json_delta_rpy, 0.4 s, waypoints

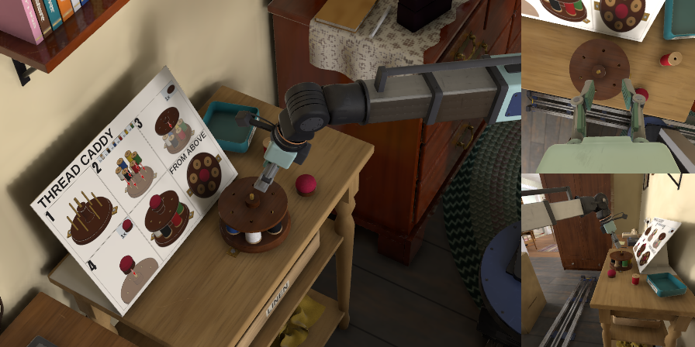R 537 -552 908, 9 -39 -92, -97 -24 0, 46. Camera 1448 109 2207, -53 -39 -75, -53 85 -7

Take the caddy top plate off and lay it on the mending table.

{"arm": {"position": {"x": 22.2, "y": -5.2, "z": -11.1}, "rotation": {"roll": -7.4, "pitch": -2.0, "yaw": 0.2}}}
